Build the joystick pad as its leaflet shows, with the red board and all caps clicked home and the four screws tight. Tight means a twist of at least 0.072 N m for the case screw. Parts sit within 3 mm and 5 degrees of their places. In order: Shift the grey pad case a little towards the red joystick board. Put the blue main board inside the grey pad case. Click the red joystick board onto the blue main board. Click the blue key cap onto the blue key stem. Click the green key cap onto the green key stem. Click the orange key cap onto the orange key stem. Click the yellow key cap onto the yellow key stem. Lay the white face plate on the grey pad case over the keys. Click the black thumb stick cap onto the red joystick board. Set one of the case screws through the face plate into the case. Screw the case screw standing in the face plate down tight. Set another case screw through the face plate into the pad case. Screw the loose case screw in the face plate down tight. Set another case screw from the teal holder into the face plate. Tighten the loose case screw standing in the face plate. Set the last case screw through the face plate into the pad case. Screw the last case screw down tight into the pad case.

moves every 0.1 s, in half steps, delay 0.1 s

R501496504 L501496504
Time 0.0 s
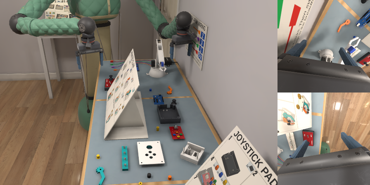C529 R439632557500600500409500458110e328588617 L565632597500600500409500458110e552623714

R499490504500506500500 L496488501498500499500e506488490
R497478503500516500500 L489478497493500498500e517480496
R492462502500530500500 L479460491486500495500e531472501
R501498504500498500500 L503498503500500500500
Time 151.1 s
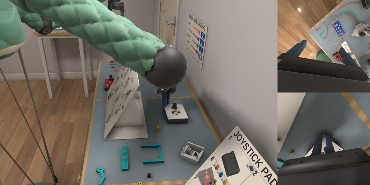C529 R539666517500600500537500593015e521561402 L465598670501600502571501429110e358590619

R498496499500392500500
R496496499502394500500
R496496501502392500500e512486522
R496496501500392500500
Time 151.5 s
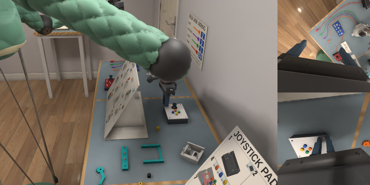C529 R539666518500600500448500585015e523557403 L465598670501600502571501429110e358590619

R498496500500396500500
R498498499500394500500
R498496499500392500500
R498496500500394500500e512488524
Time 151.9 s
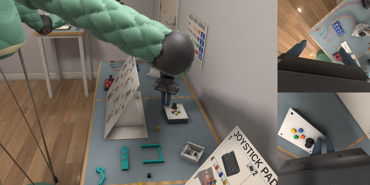C529 R538666517500600500405500530015e525554404 L465598670501600502571501429110e358590619

R498496500500396498500
R498496499500394498500
R496496499500394500500
R498496500500394500500
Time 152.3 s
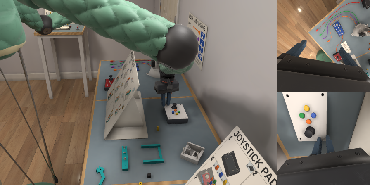C529 R538666517500600500418501442015e527550406 L465598670501600502571501429110e358590619

R498496499500394500500e511488526
R498496499498396500500
R498496500500394500500
R496496501500394500500
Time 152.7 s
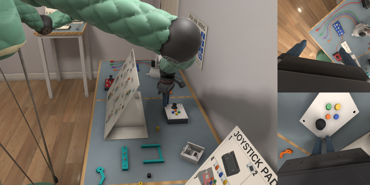C529 R539666517500600500474500403015e529546408 L465598670501600502571501429110e358590619

R498496499500392500500
R498496500500392500500
R498496499500396500500e509490529
R496496499498392499500
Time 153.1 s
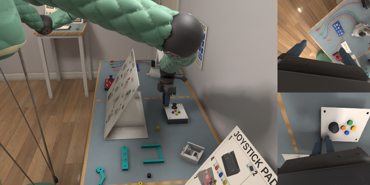C529 R539666517500600500554500416015e530543410 L465598670501600502571501429110e358590619

R496496501500402498500
R496496501500442500500
R498496499500480500500
hold
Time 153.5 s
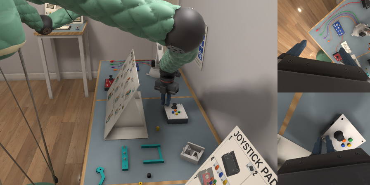C529 R539666517500600500586500449015e531541411 L465598670501600502571501429110e358590619

R498496499500500500500
hold
R498496500500500500485
hold
hold
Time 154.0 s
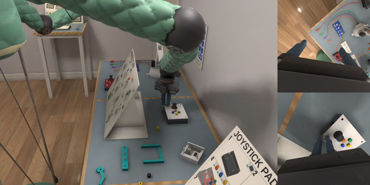C529 R539666517500600500586500449008e531541411 L465598670501600502571501429110e358590619

hold
R496498501500502500500
R496498501500512500500
R496498499500526500500
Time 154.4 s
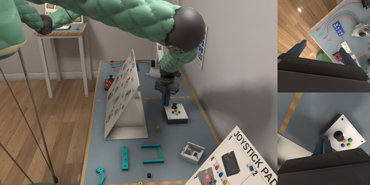C529 R539666517500600500584500446007e531541411 L465598670501600502571501429110e358590619

R496498499500558500500
R498498499500590500500
R498498499500604500500e497518511
R498498499500606500500
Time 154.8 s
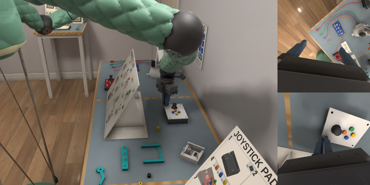C529 R539666517500600500529500404007e530543410 L465598670501600502571501429110e358590619

R498498499500608500500
R498498499500606500500
R498498499500604500500
R498498499500604500500
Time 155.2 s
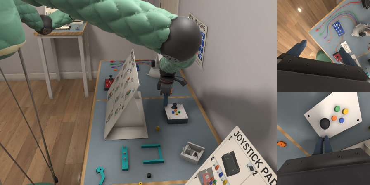C529 R539666518500600500459500409007e528547408 L465598670501600501571501429110e358590619

R498498499500606500500e496518509
R498498499500608500500
R498498499500606500500
R496498499500606500500
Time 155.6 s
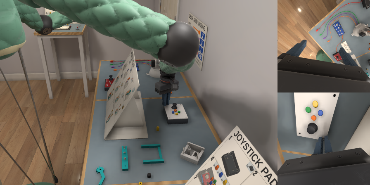C529 R539666518500600500406500466007e527550406 L465598670501600501571501429110e358590619

R496498499500608500500
R496498499500608500500
R496498499500604500500e495520512
R496498499500604500500
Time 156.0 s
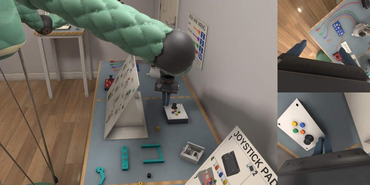C529 R539666517500600500411500546007e525554404 L465598670501600502571501429110e358590619

R498498499500606500500
R498498499500608500500
R496498501500604500500
R496498501500606500500e493524512
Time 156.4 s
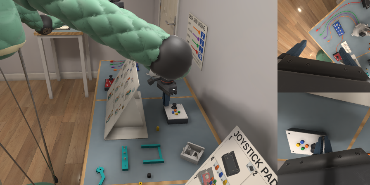C529 R539666517501600500483500598007e522558402 L465598670501600502571501429110e358590619

R496498501500606500500
R496498501500606500500
R496498501500606500500
R496498501500604502500e490526509
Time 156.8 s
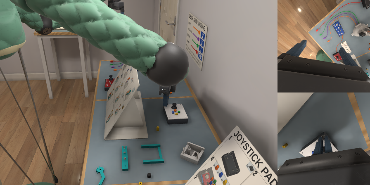C529 R539666517500600500560500580007e520562401 L465598670501600502571501429110e358590619

R496498501500608500500
R498498500500598500500
R498498500502560500500
R498498500502520500500
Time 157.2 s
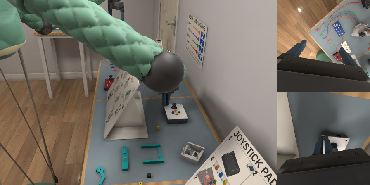C529 R538666517500600500594500535007e518566400 L465598670501600502571501429110e358590619

hold
hold
R498498500500500500510
R498498500500500500508
hold
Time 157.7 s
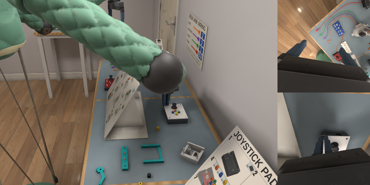C529 R539666517500600500594500534013e518566400 L465598670501600502571501429110e358590619

hold
R496496499500496500500
R496494499500488498500
R498494500500474498500
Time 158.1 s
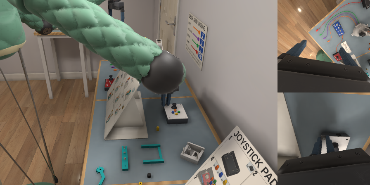C529 R538666517500600500591500541015e518566400 L465598670501600502571501429110e358590619

R498496500500442500500
R498496500500412500500e514486521
R498496500500400500500
R498496499500396500500
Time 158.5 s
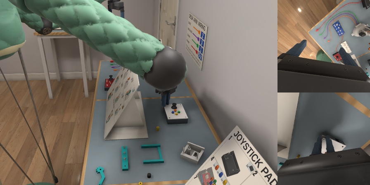C529 R539666517500600500547500588015e520562401 L465598670501600502571501429110e358590619

R498498499500396500500
R498496500500398500500e514486521
R496496499500396500500
R498494500500396500500
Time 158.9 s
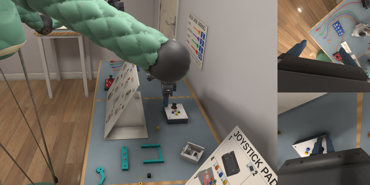C529 R539666517500600500481500598015e522558403 L465598670501600502571501429110e358590619

R496496501500396500500
R498496500500396500500
R498498499500396500500e510490522
R498496500500398500500
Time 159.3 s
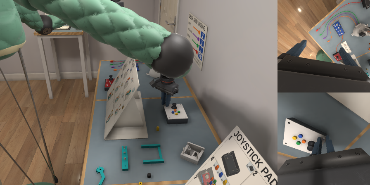C529 R538666517500600500416500554015e524555404 L465598670501600502571501429110e358590619

R496496501500398500500
R496496501500398500500e510490522
R498496499500396500500
R498494499500396500500
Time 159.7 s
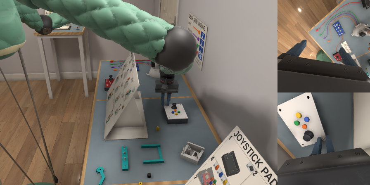C529 R538666517500600500402500478015e526551406 L465598670501600502571501429110e358590619

R498496499500398500500
R498496500500396500500e510488524
R498498500500398500500
R498496500500398500500
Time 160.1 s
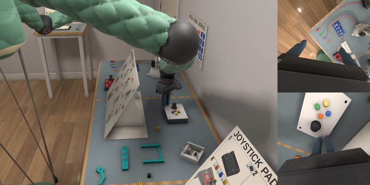C529 R539666517500600500447500415015e528547408 L465598670501600502571501429110e358590619

R496496499500398500500
R496496499500398500500
R498496499500396500500e509492527
R498496500500396500500
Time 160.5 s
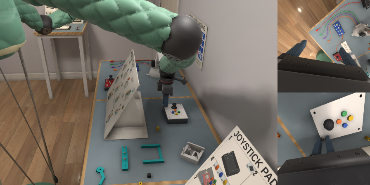C529 R538666517500600500522500402015e529544409 L465598670501600502571501429110e358590619

R498496500500396500500
R496496501500404500500
R496496499500440500500
hold
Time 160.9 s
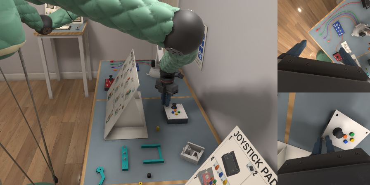C529 R538666517500600500576500435015e530542410 L465598670501600502571501429110e358590619

R498496500
R498496500500500498500
hold
hold
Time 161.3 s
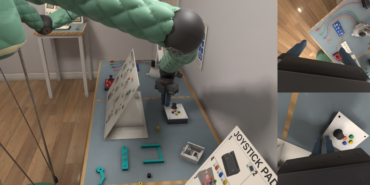C529 R538666517500600500577500437015e530542410 L465598670501600502571501429110e358590619

R498498500500500500485
hold
R496496499
hold
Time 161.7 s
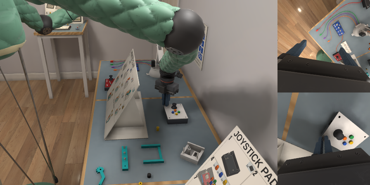C529 R538666517500600500577500437007e530542411 L465598670501600502571501429110e358590619

R498496499500502500500
R498496500500512500500
R498496500500526500500e502506518
R498498500500556500500
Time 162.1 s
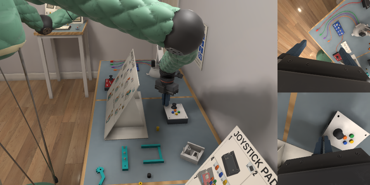C529 R538666517500600500571500429007e530542411 L465598670501600502571501429110e358590619

R496498501500586500500
R496500499500598500500
R496502499500600500500
R496504499500600500500
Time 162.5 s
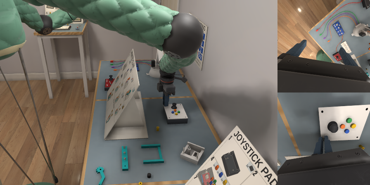C529 R538666518500600500508500400007e529545409 L465598670501600502571501429110e358590619

R496504499500598500500e494522510
R496506499500600500500
R496508499500598500500
R496508499502600500500
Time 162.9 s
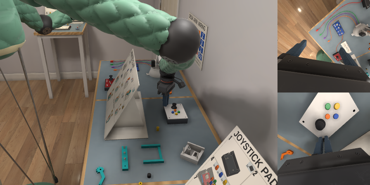C529 R538666518500600500430500429007e528549408 L465598670501600501571501429110e358590619

R496508499502600500500e494524508
R496508499500602500500e494522510
R496508499500602500500e492526510
R496508499500600500500e492526508
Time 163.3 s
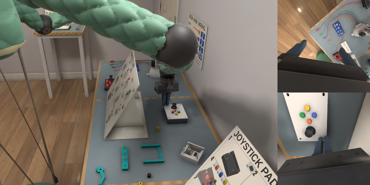C529 R538666517500600500401500489007e526551406 L465598670501600502571501429110e358590619

R498508499500598500500
R498508499500600500500
R498508499500600500500
R498508499500598500500
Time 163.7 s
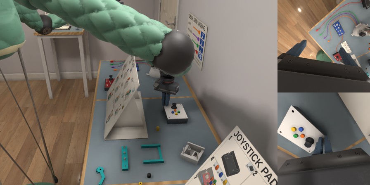C529 R538667518500600500427500568007e524555404 L465598670501600502571500429110e358590619

R498508499500598498500
R498508499500600498500e492524510
R498508499500598500500
R498508499500602500500
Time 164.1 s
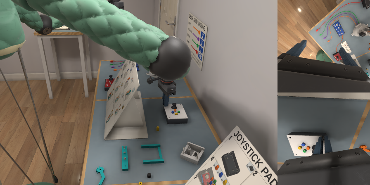C529 R538667518500600500484500599007e522559403 L465598670501600502571501429110e359590619

R498508499500602498500
R496508499500602498500
R496508499500600500500e488526509
R496508499500600500500e488526509
